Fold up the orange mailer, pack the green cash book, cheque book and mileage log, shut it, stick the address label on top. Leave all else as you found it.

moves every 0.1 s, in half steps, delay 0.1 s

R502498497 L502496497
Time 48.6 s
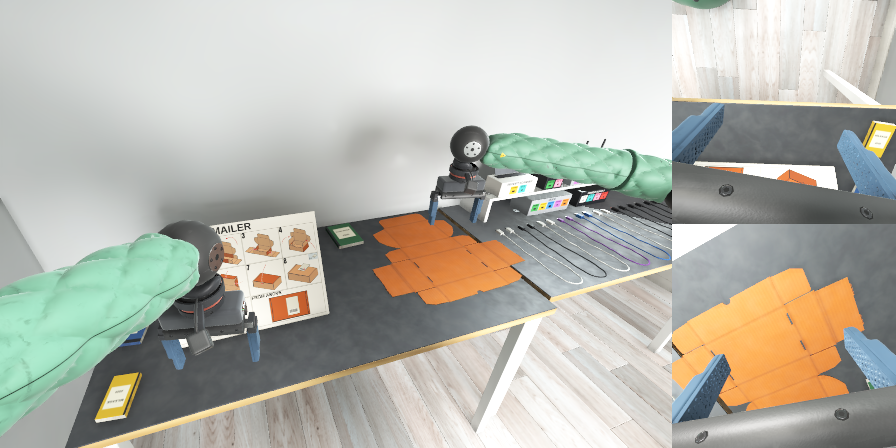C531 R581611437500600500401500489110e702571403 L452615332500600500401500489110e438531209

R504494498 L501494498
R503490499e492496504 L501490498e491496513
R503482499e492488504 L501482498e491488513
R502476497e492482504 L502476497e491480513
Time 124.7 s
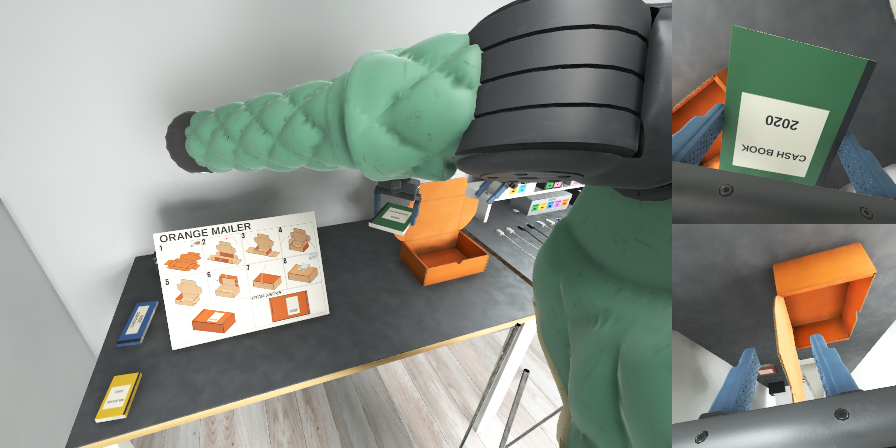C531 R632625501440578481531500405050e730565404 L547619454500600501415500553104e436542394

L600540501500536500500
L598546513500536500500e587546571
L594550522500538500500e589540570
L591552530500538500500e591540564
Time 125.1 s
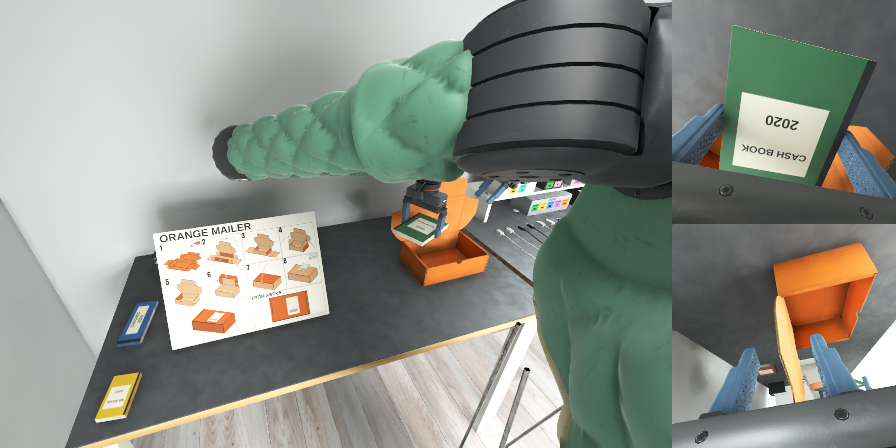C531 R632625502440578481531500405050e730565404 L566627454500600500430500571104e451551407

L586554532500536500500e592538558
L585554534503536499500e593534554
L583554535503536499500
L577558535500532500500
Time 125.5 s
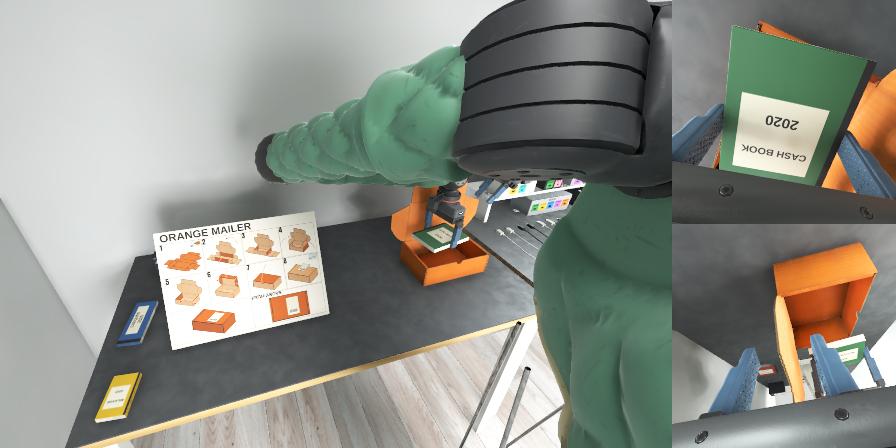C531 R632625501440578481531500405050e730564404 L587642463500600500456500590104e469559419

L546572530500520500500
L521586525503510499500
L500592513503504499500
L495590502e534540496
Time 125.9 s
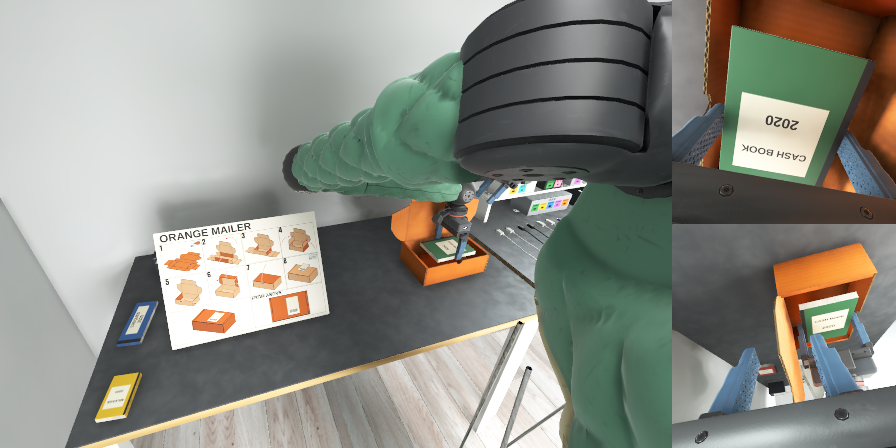C531 R632625501440578481531500405050e730564404 L596658469500600500468500595104e482567423

L497574497
L498544499
L497520497
L499504497
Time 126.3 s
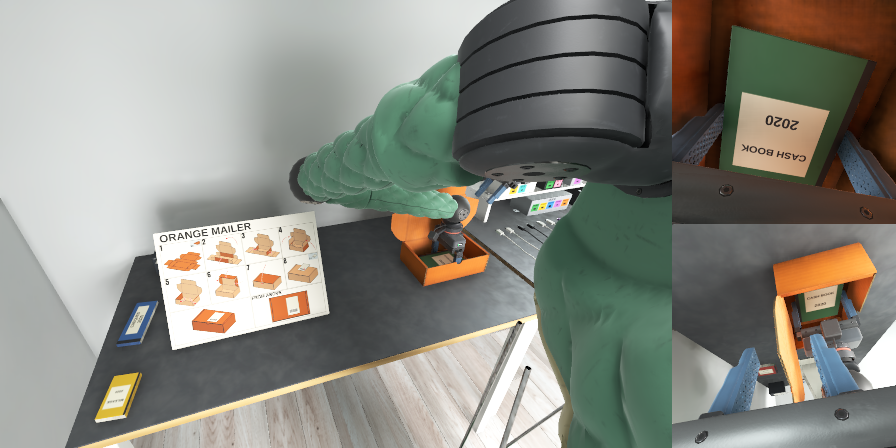C531 R632625501440578481531500405050e731564404 L596672469500600500468500595104e486573422

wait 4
L498498499
hold
hold
hold
L501500498500500500510
hold
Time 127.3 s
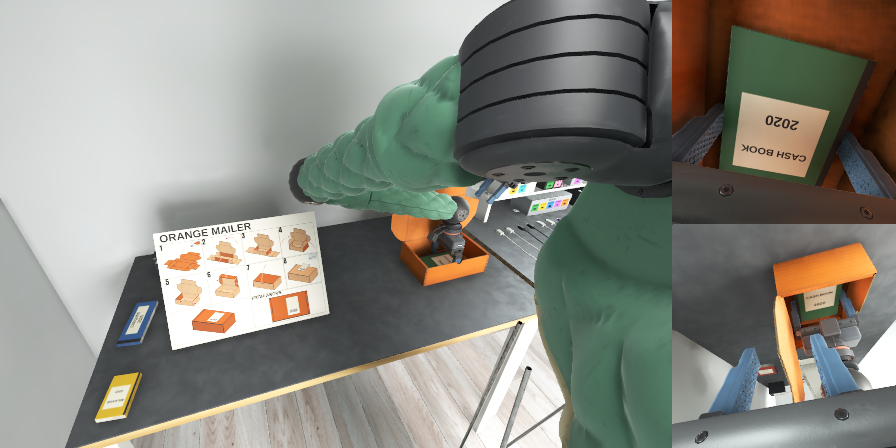C531 R632625501440578481531500405050e730564404 L595673469500600500468500595104e486573422

hold
hold
L501476498
L501440498
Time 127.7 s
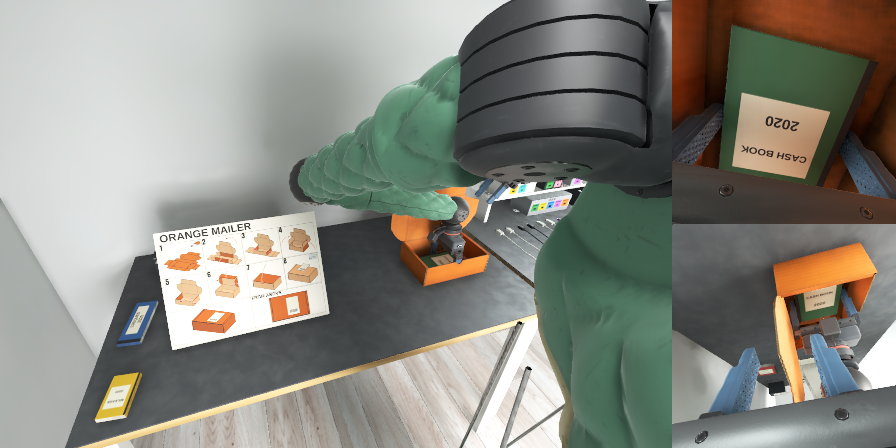C531 R632625501440578481531500405050e730564404 L595673469500600500468500595110e486573422

L499408497
L497396497e487458517
L480404484500496500474e474458507
L451428465500490500500
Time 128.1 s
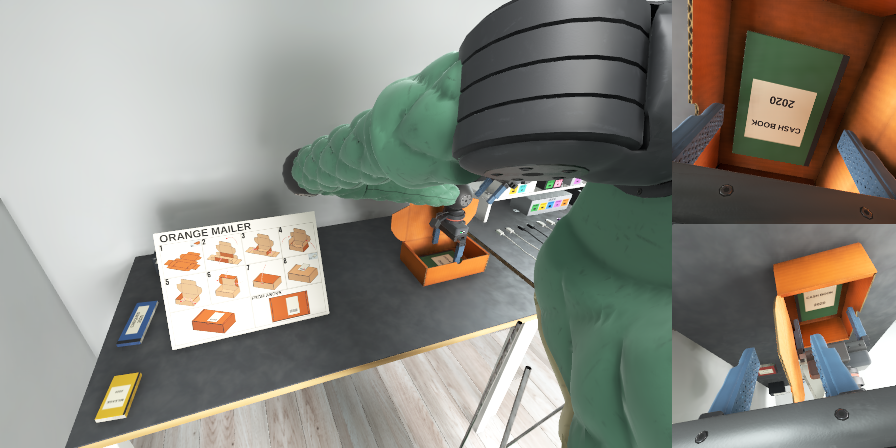C531 R632625501440578481531500405050e730564404 L595657469500600500468500595110e482567423

L426456447499484502500
L414468438497482501500
L407468435498482499500
L411472437500482500500
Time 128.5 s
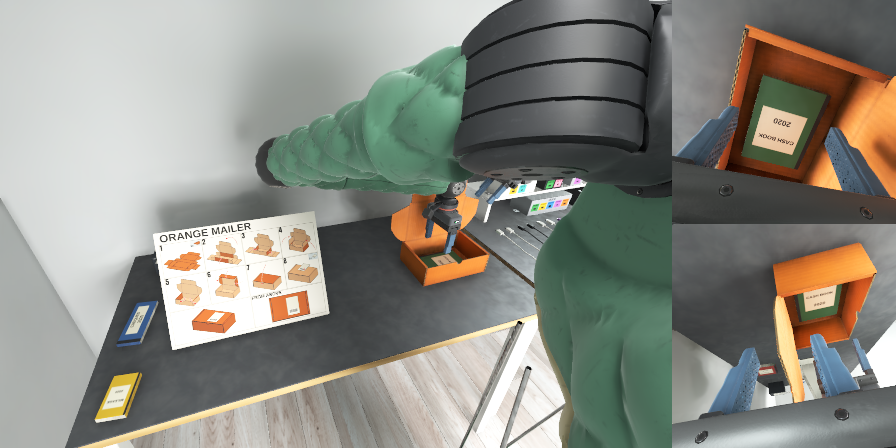C531 R632625501440578481531500405050e730564404 L581645460500600500459500591084e466560416

L409474436500480500500e421470443
L410478439500482500500
L407478440499482502500
L408480438497480501500
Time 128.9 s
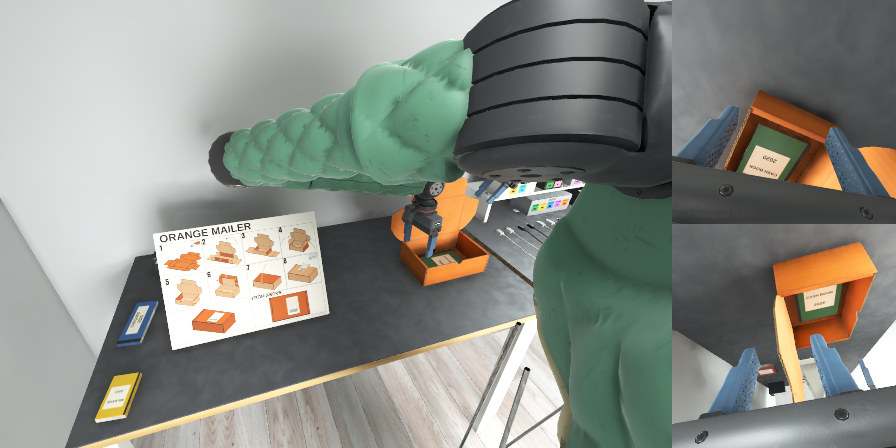C531 R632625501440578481531500405050e730564404 L561640447500600501447499585084e447553402

L407482440498480499500
L403486438500480500500
L402488442500480500500
L404492443500480500500
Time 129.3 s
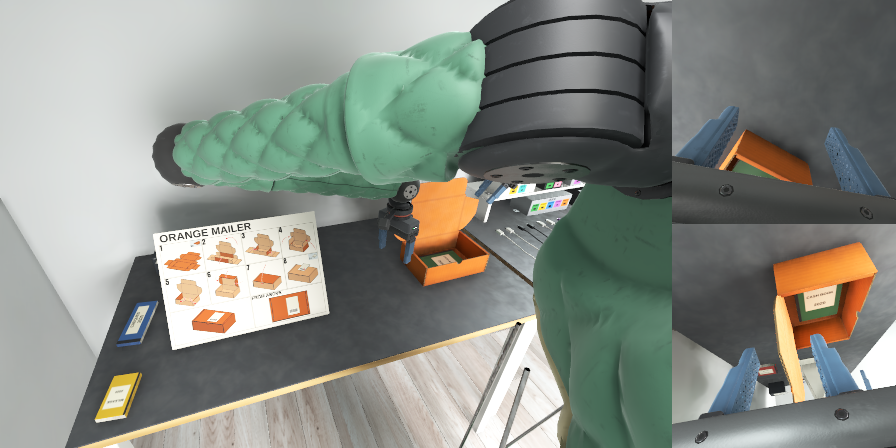C531 R632625501440578481531500405050e730565404 L541637434500600500435500576084e430545384

L401494444499480502500
L403496445499480502500
L403498447500480500500
L403500447500482500500
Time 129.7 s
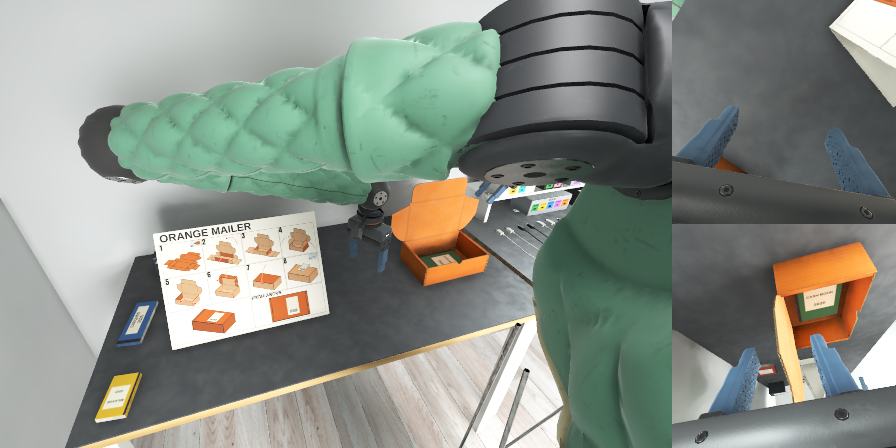C531 R632625501440578481531500405050e730565404 L519636422500600500424500565084e418533364

L402500448500482500500
L397502449499482502500
L399504451500484500500
L398504453500484500500
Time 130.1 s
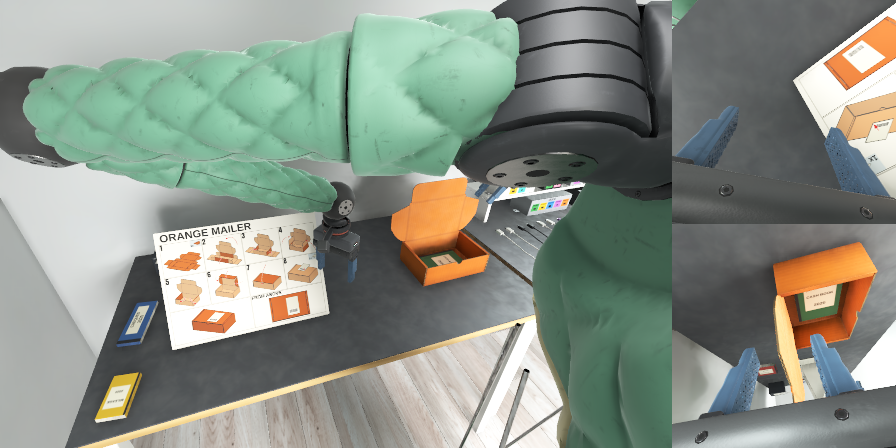C531 R632625501440578481531500405050e730565404 L498637411500600500416500554084e410519344

L398504453500484500500
L398506453500486500500e493456438
L398508453499486502500e495456440
L398508460500486500500e499464451
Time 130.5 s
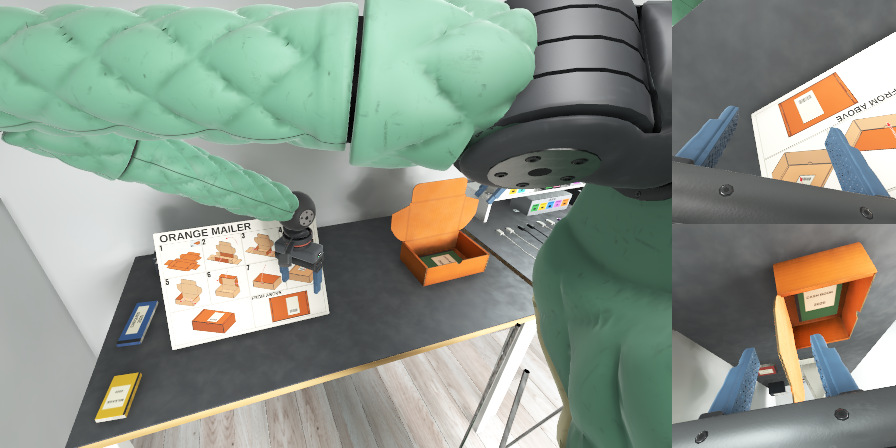C531 R632625501440578481531500405050e730565404 L475638401500600500410500544084e408505328

L395510456500486500500e502464456
L395508461500488500500e503466465
L396508459499486502500e503470469
L394508463499484502500
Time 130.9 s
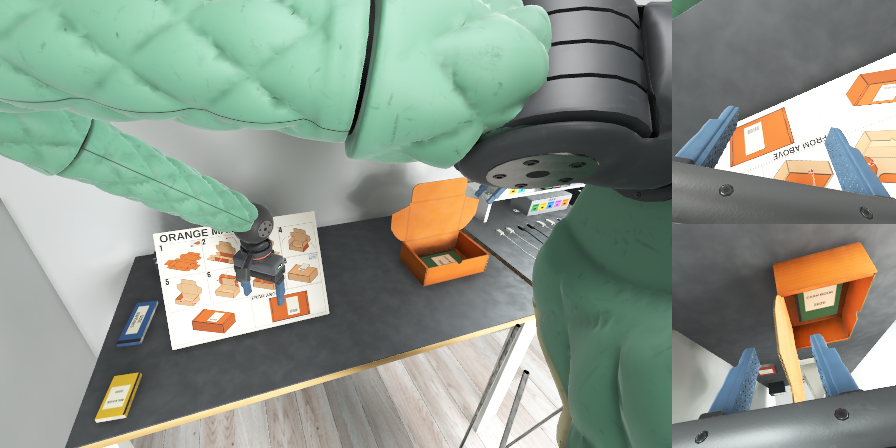C531 R632625501440578481531500405050e730565404 L453641393500600500406500535084e408495316

L394510463500482500500
L396510463500482500500
L394510465502482501500
L391510466501480503500e501496492
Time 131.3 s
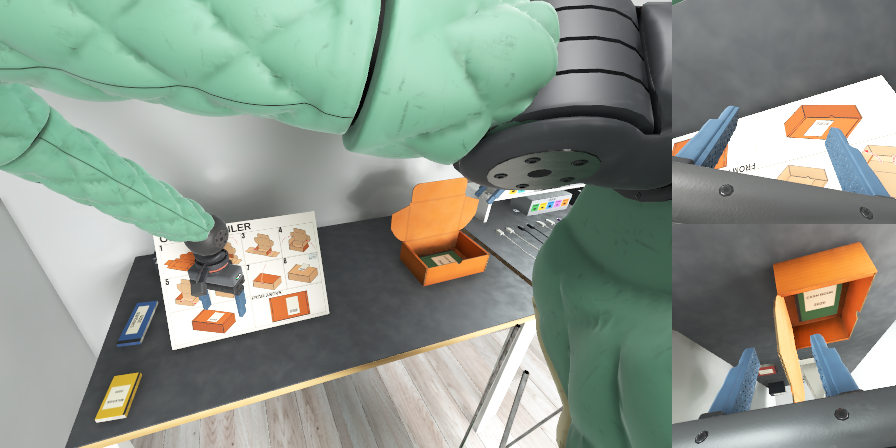C531 R632625501440578481531500405050e730565404 L433643386500600500403500525084e409489310

L393510466499478502500e500504496
L394508469500478500500e499508497
L394508469500478500500e498512499
L392508468500478500500
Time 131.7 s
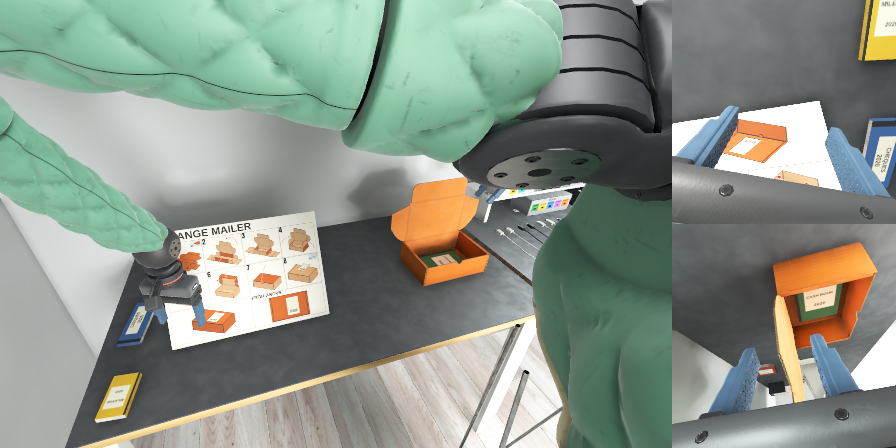C531 R632625501440578481531500405050e730565404 L407647379500600500400500508084e409487307

L393510471499478502500
L395510473501478503500
L407512491502480501500
L420516515500484500500
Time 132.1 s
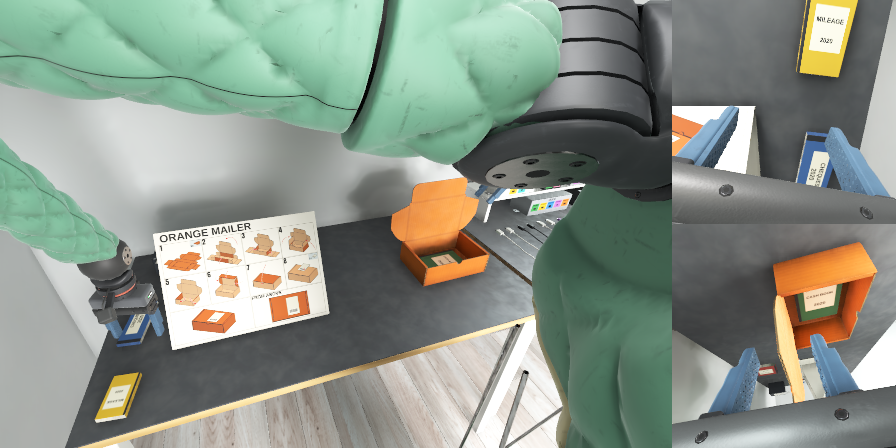C531 R632625501440578481531500405050e730565404 L383649373500600500400500491084e409489306

L437520549499492502500
L448524577499496502500
L459528592
L468530593
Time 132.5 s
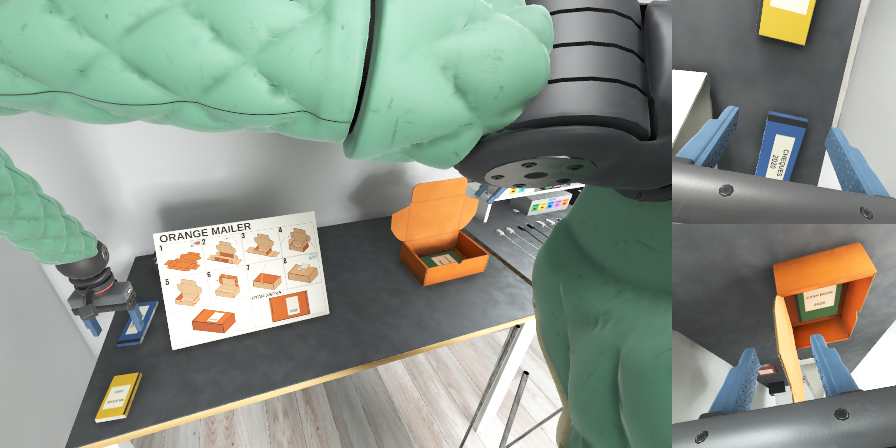C531 R632625501440578481531500405050e730565404 L368654382500600500401500483084e407498315

L477536583
L491544569
L500538547
L503516520
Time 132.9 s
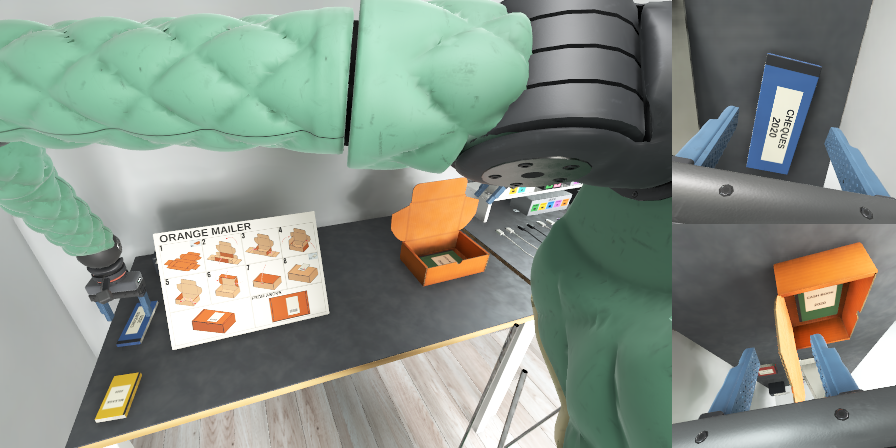C531 R632625502440578481531500405050e730565404 L363663401500600500401500483084e408511330

hold
hold
L501496496
L501508496500500500486
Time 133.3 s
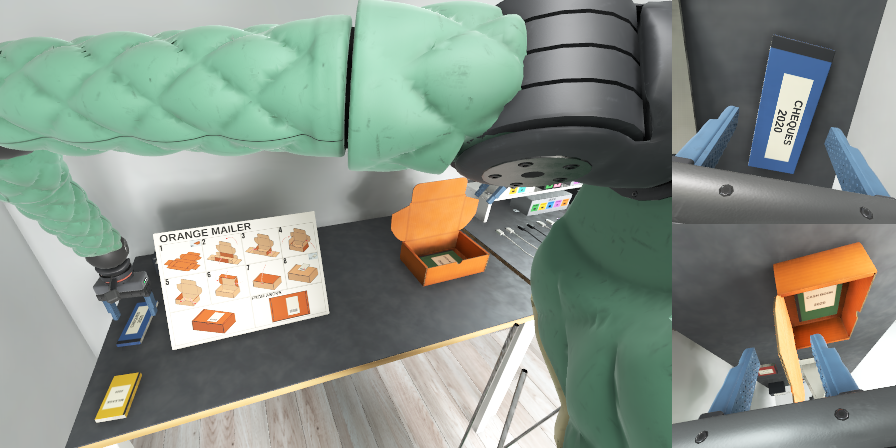C531 R632625501440578481531500405050e730565404 L363666403500600500401500483084e408513333

L499526497
L499534497
L501530498
L501518496
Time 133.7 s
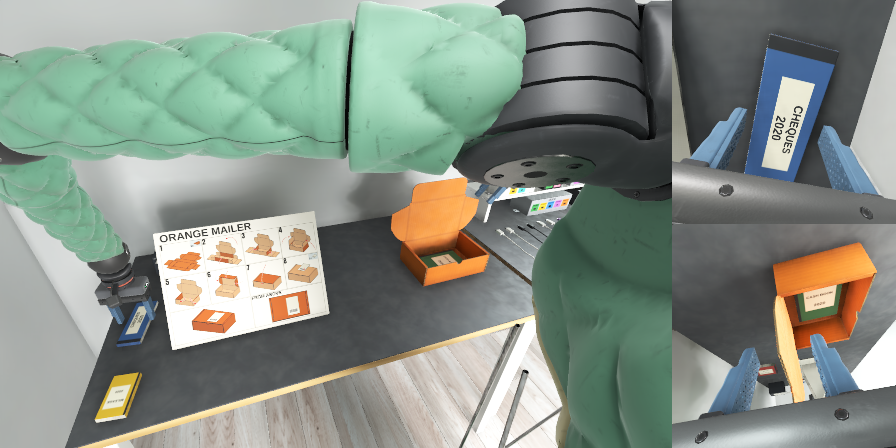C531 R632625501440578481531500405050e730565404 L363671403500600500401500483070e409517337

hold
hold
hold
L503496499500500500460
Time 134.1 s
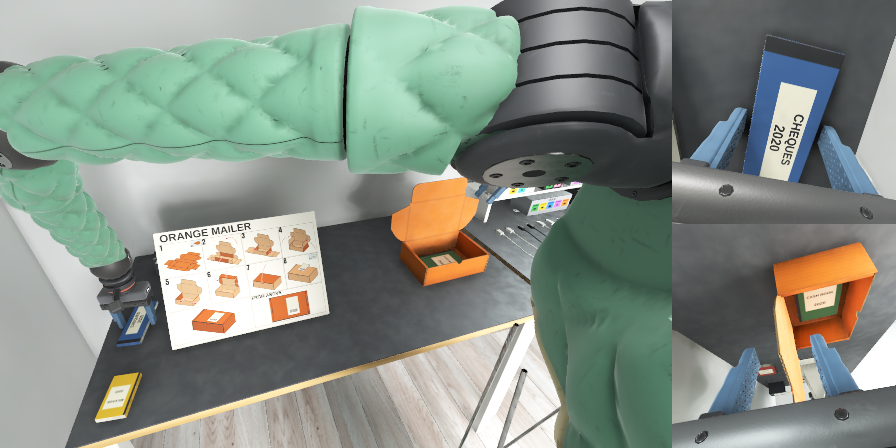C531 R632625501440578481531500405050e730565404 L362673403500600500401500483070e409518338

L503496499500500500460
L503496499500500500460
L501496498502500501460
L501496498502500501490
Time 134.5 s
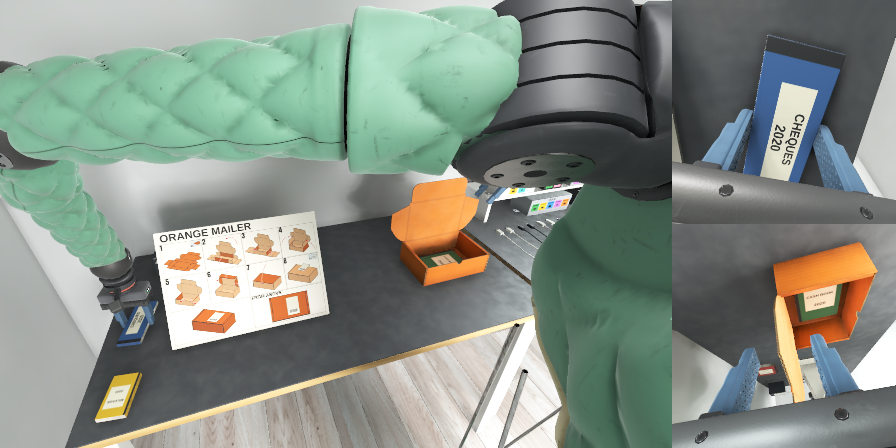C531 R632625501440578481531500405050e730565404 L362674403500600500401500483057e409518339

L501496498500500500490
L503482499500500500490
L503458499
L501430496
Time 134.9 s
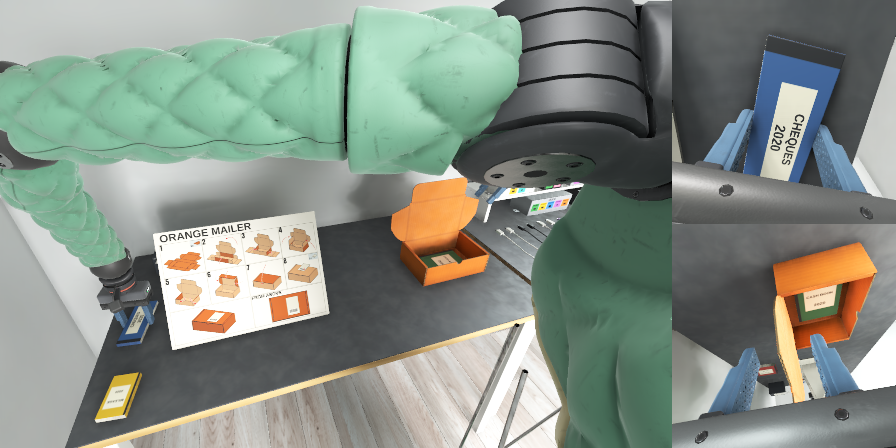C531 R632625501440578481531500405050e730565404 L362673403500600500401500483057e409518338

L501412496
L503404497500500500500
L503402497e495470456
Re482498513 L501424498e497484467
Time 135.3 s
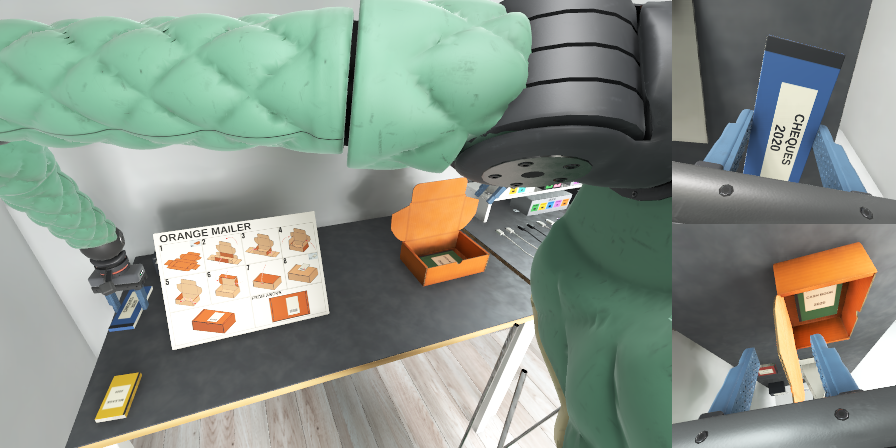C531 R632625501440578481531500405050e730565404 L363656403500600500401500483057e407508328

L500464500
hold
L503500499
hold
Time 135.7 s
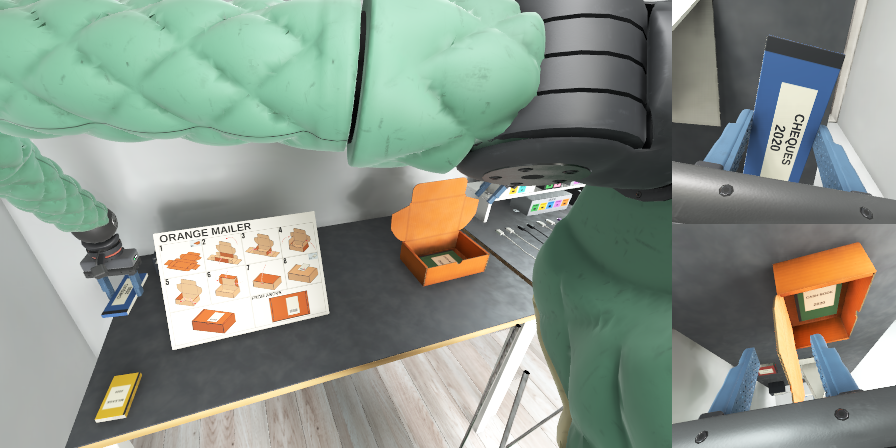C531 R632624501440578481531500405050e730564404 L363647403500600500401500483057e407504322

L507490470
L515482426
L524474396
L535470396500502500500
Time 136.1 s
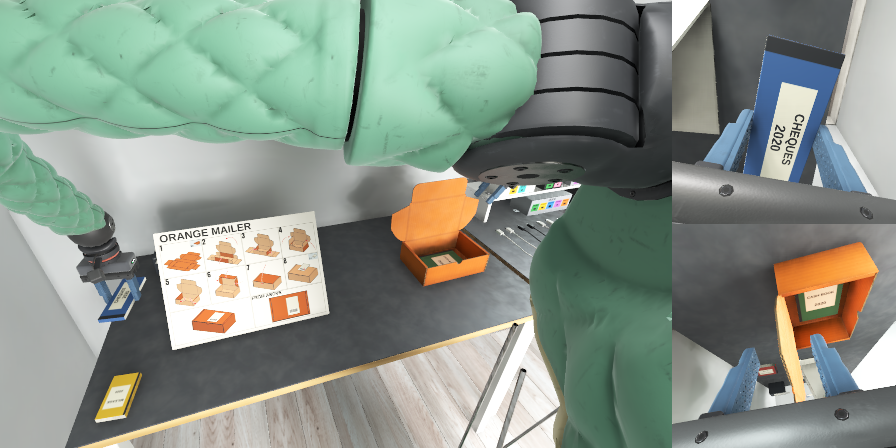C531 R631625502440578481531500405050e730564404 L364646396500600500401500483057e407501316

L552466413500506500500
L574460438500510500500e510456450
L593460462498512499500e510466457
L606464478498514499500e509468469
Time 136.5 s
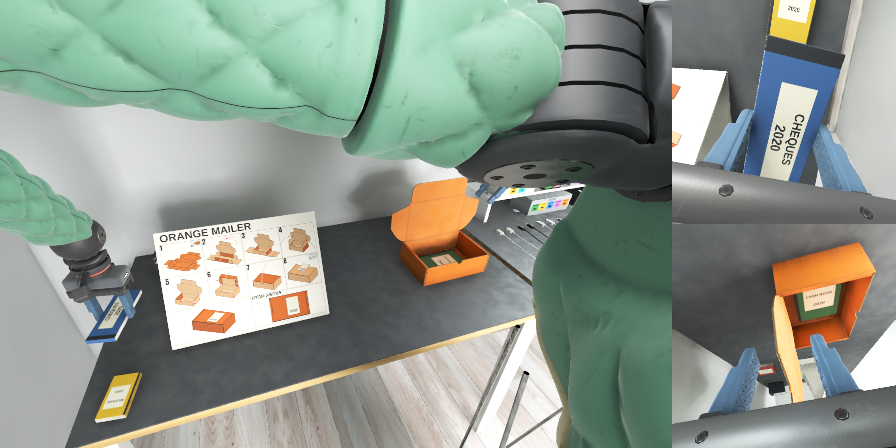C531 R632624501440578481531500405050e730564404 L375639378499600501401499487057e409488302

L611470488501516498500
L613474495501518498500
L616478503501518498500
L614482510500518500500
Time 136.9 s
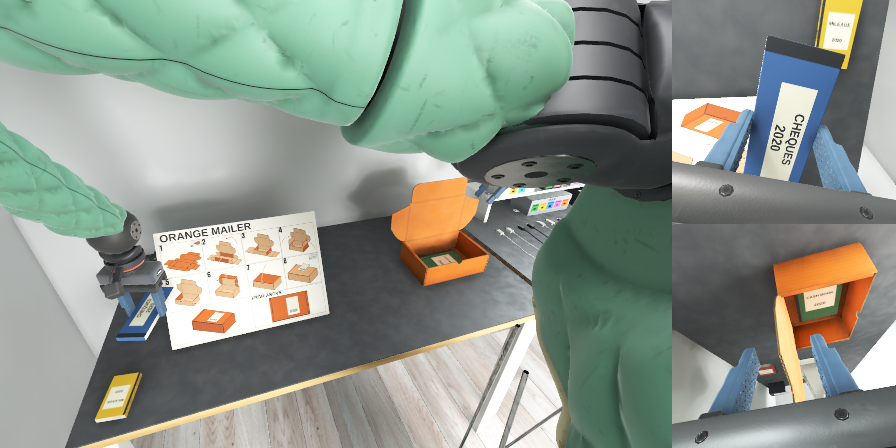C531 R632625501440578481531500405050e730564404 L398633375500600500400500499057e412480296

L611486516500516500500e496510518
L614490521500516500500e492520521
L612490527500516500500e491526531
L612492531501514498500e489530541
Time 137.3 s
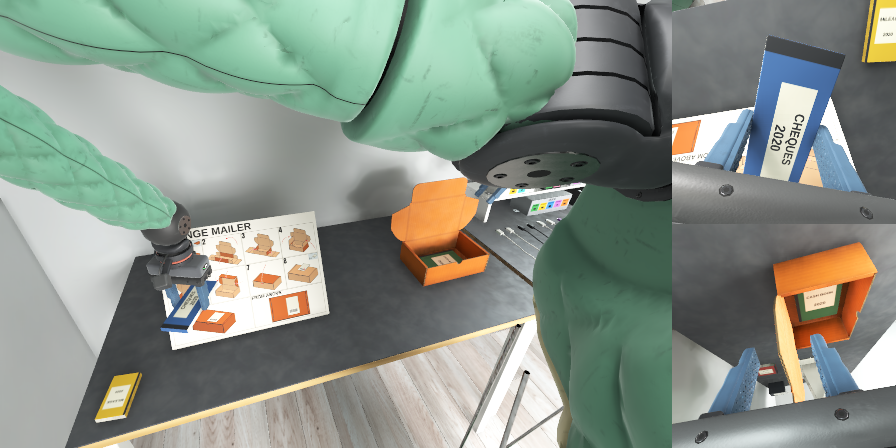C531 R632625501440578481531500405050e730564404 L422631379499600500401499511057e412479297

L609496534501512498500e487540546
L611496539500512500500e485546552
L608496542500512500500e487554563
L608500542500510500500e487560568
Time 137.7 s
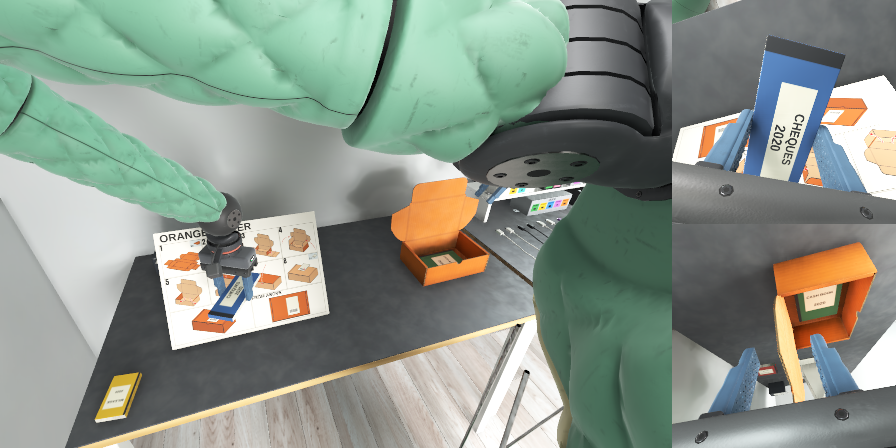C531 R632625501440578481531500405050e730564404 L445630387499600500402499521057e410485304

L607500546500510500500e488564572
L608502549501510498500e491570580
L601502550501510498500e496570584
L601504549500510500500e501578590
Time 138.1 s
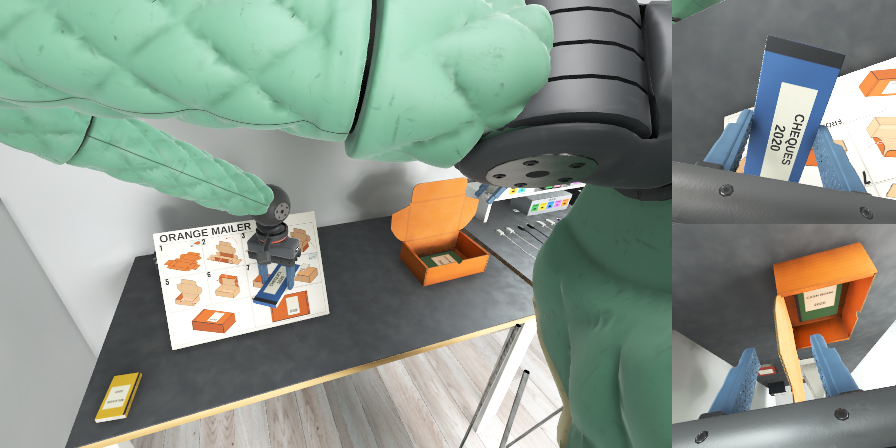C531 R632625501440578481531500405050e730564404 L468631397500600500404500529057e408497318

L605504550500512500500
L603504551500514500500
L604508552500516500500
L600508552502518501500
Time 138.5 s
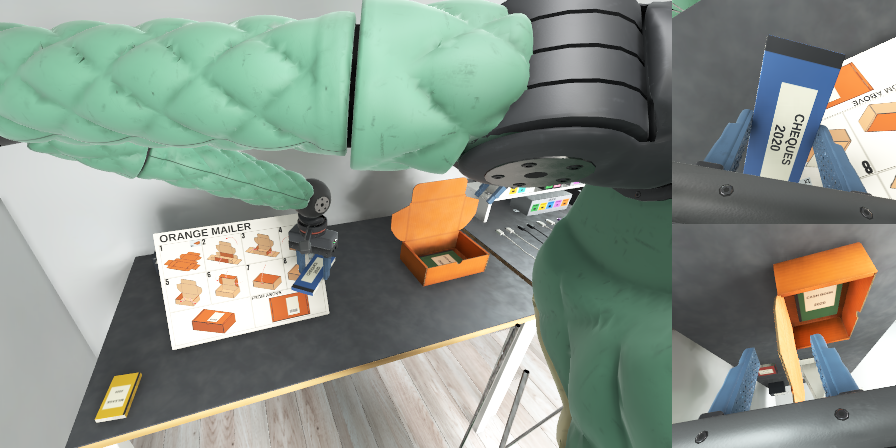C531 R632625501440578481531500405050e730564404 L489633409500600500407500537057e408512337

L604508554502520501500
L603508551500520500500
L601508550500518500500
L603510551500520500500e554570608
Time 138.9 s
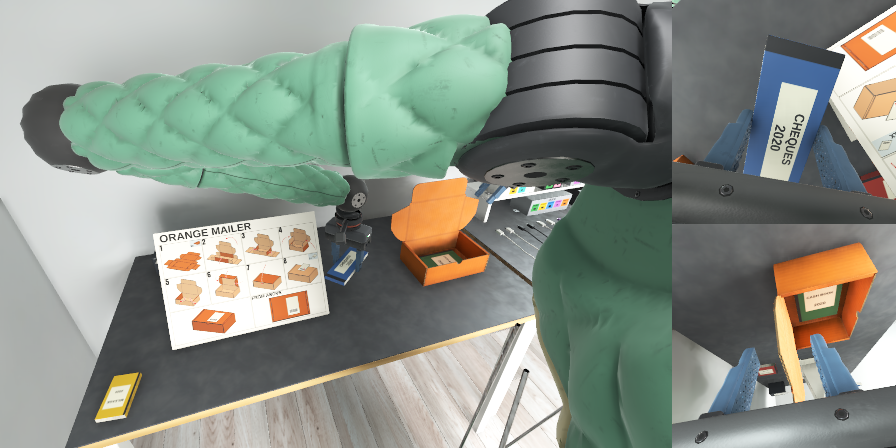C531 R632625501440578481531500405050e730564404 L511635420500600500413500549057e415528357

L600510552500522500500e559562605
L600510552503522499500e565558601
L600510552503524499500
L599510550500526500500
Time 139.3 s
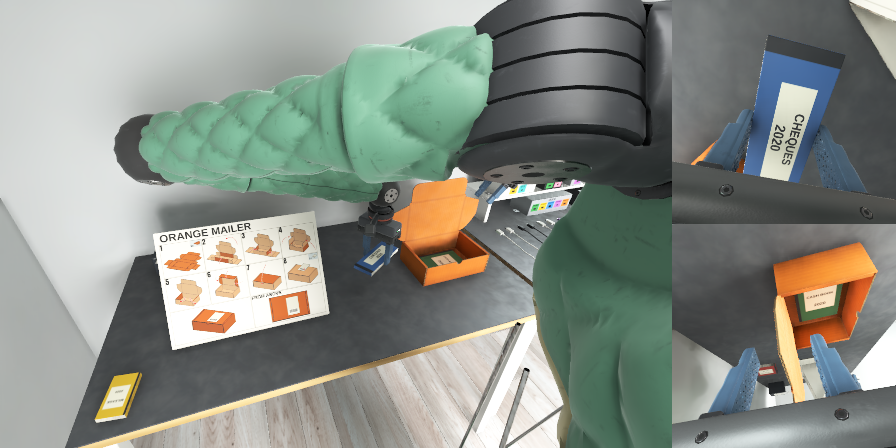C531 R632625502440578481531500405050e730564404 L530638431500600500421500561057e426542378

L602512553500526500500
L602512553500526500500
L602512553502526501500
L602512553502526501500e594538584
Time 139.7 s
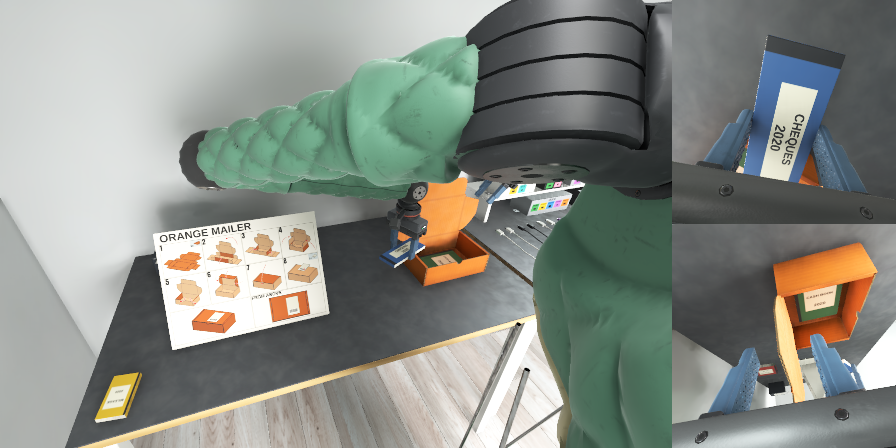C531 R632625501440578481531500405050e730564404 L553641444500600500435500576057e442552396

L601512550500526500500e596530581
L602510553501526498500e600528576
L600512552503526499500e600526569
L599512550502524501500
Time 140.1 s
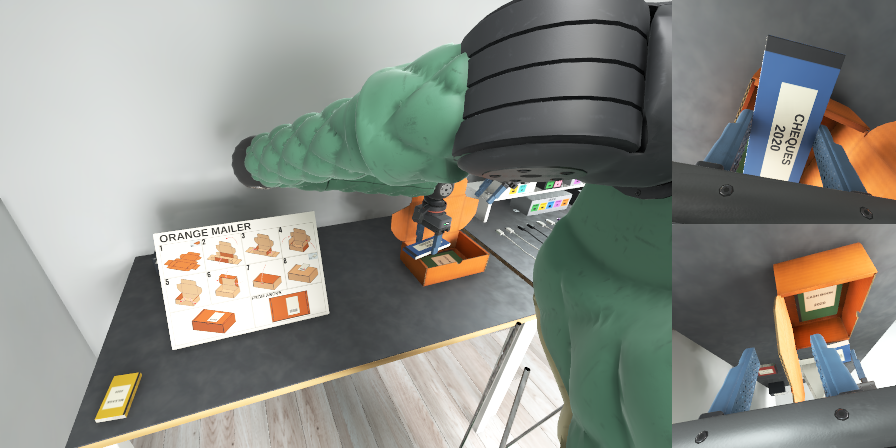C531 R632625501440578481531500405050e731564404 L575645456500600500452500587057e461559413

L586520549502522501500
L563540547500518500500
L535566532501510498500
L512586513
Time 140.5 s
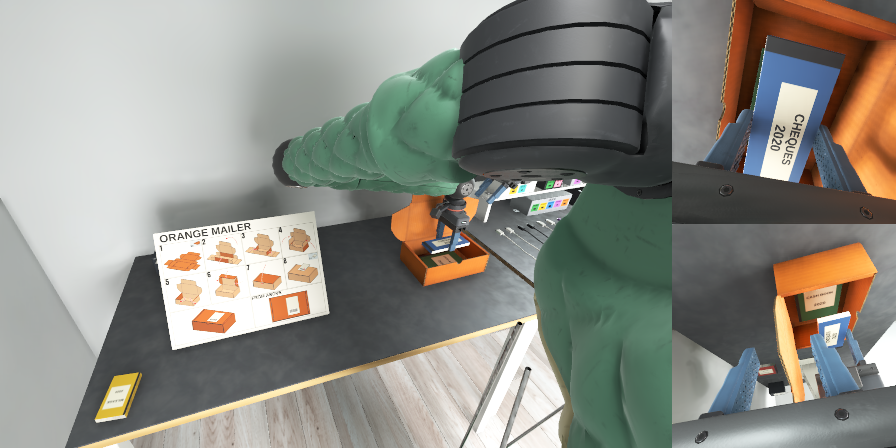C531 R632625501440578481531500405050e731564404 L593651467499600500466500594057e479564423

L499584502e533538497
L496564499502500501500
L498534499
L500514496
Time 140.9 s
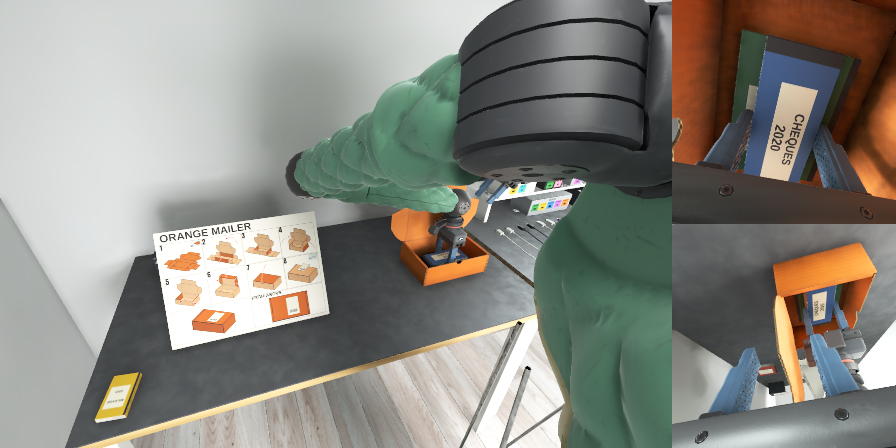C531 R632625501440578481531500405050e731564404 L595667469500600500468500595057e485570423

hold
L499498497
hold
L499498497500500500515
hold
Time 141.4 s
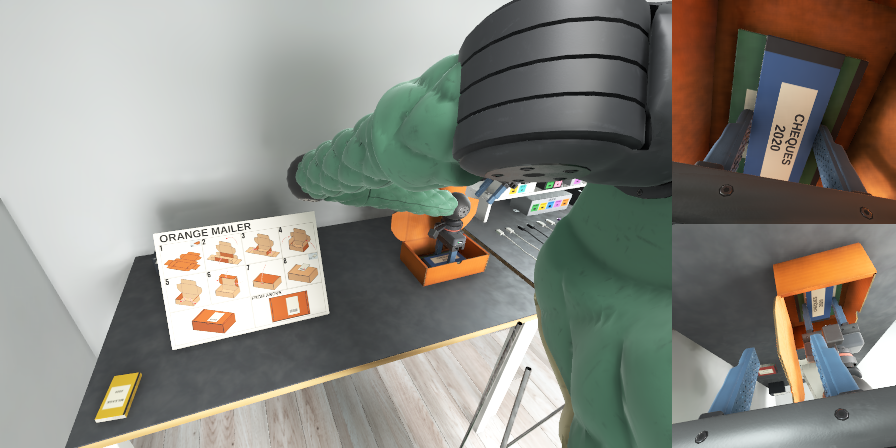C531 R632625501440578481531500405050e731564404 L595669469500600500468500595057e485571422

hold
hold
hold
hold
L501478498
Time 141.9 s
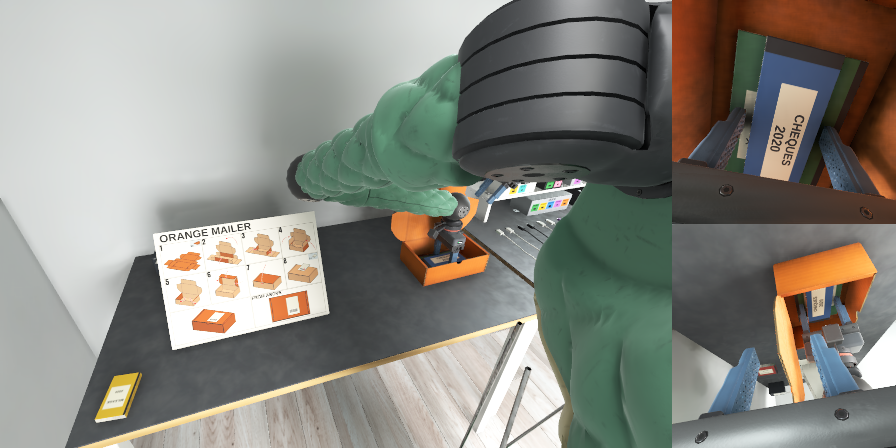C531 R632625501440578481531500405050e731564404 L595669469500600500468500595072e485571422

L501440498
L497412497500500500512
L489404489
L467426473500496500500
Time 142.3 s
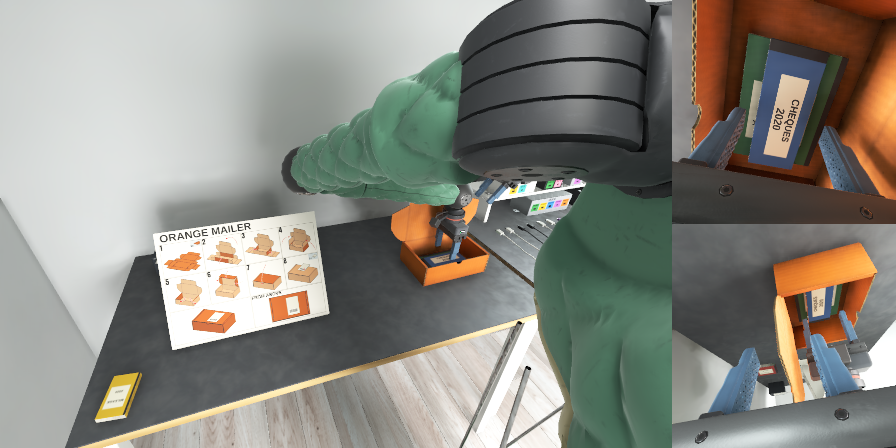C531 R632625501440578481531500405050e731564404 L594657469500600500468500595074e482567423

L437460453500492500500e441476476
L414482438500490500500e424480459
L410490432500492500500e423484450
L405494428497492501500e420482445
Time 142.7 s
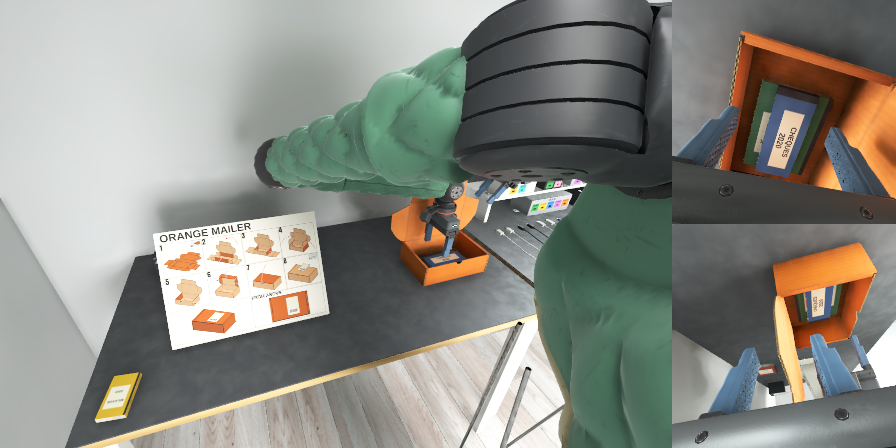C531 R632625501440578481531500405050e731564404 L580649459500600501463499593084e468561417

L408494432497490501500
L409494434500490500500
L409494434500488500500
L407496433500488500500
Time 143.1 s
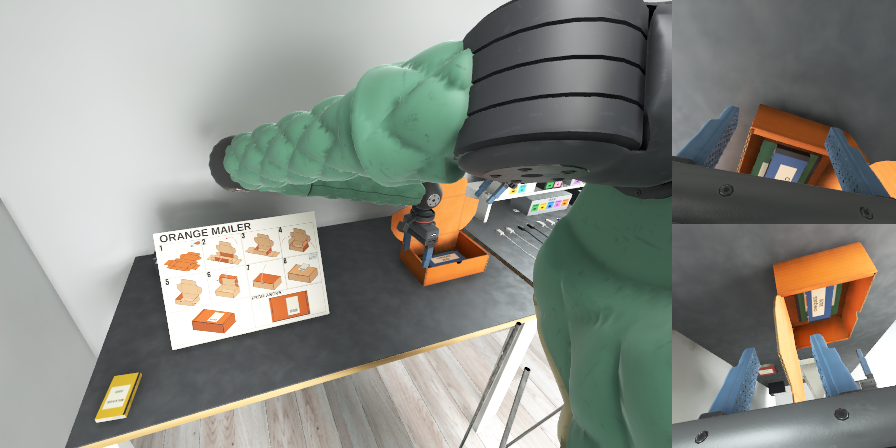C531 R632625501440578481531500405050e731564404 L563648446500600501457499590084e449556403

L406496433499488502500
L409496434499488502500
L410498437498488499500e440458431
L407500435498486499500
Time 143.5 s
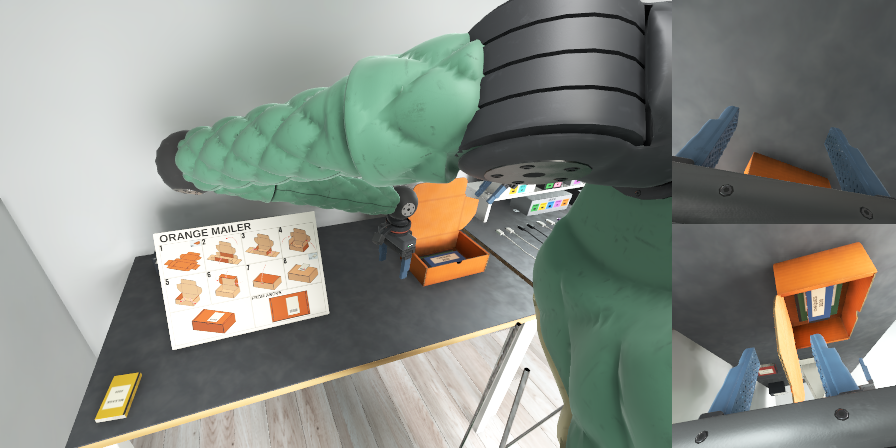C531 R632625501440578481531500405050e731564404 L540647430500600500448499586084e433549386

L406500437500486500500
L406500437500484500500
L407500440500484500500
L403502438499482502500
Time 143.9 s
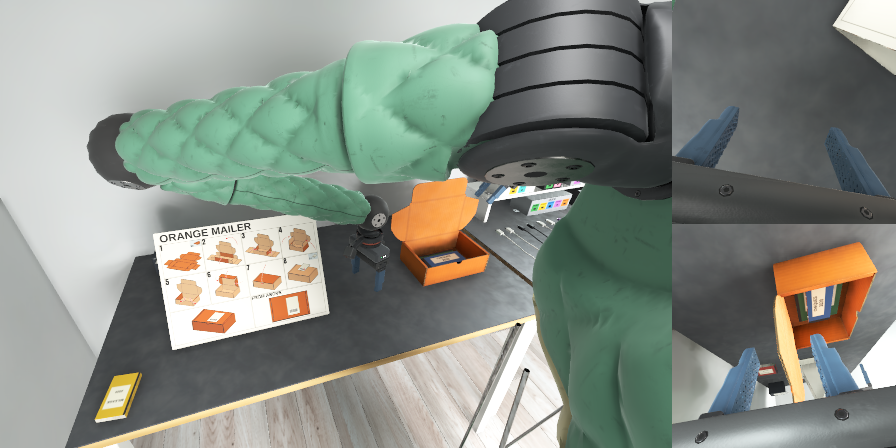C531 R632625501440578481531500405050e730564404 L519648417500600500439500579084e420538368

L403502438499480502500
L403500438500478500500
L403500438500478500500
L405500441500478500500
